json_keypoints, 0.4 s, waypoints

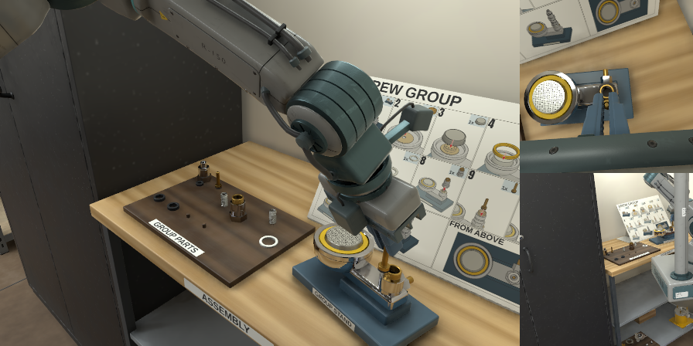R 695 -58 148, 48 13 -87, 27 -96 0, 6. Camera 412 -429 468, 26 85 -45, 96 -29 0
{"arm": {"points": [637.8, -73.4, 252.4, 691.8, -45.2, 148.2, 698.8, -70.3, 148.3]}}

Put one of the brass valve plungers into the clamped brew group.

{"arm": {"points": [645.7, -71.0, 252.3, 700.7, -45.9, 148.1, 706.0, -65.2, 148.2]}}
